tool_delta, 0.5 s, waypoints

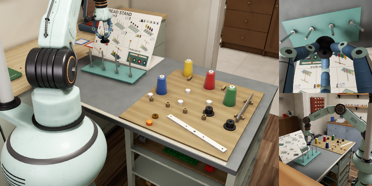R -190 492 1342, 1 100 0, -36 1 93, 24, tips 0 -21 146, 17 9 146, -17 10 146. Base. Camera 707, -1 53 85, 100 2 0

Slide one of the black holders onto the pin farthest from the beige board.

R568580549500501502485t500511495i488491493m514492493 B500500500
